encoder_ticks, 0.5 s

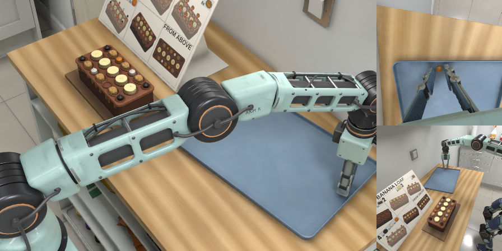R joints 11 76 -14 31 13 73 47, 712 -190 31, 1 -3 -100, -91 -41 0, 26. Torso joints 402. Base. Camera -61 -625 1066, 41 56 -72, 81 -59 0
2176,2908,1888,2401,2192,2878,2588,26,402,0,0,2048

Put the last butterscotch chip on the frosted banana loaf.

2176,2909,1889,2406,2193,2872,2587,26,402,0,0,2048
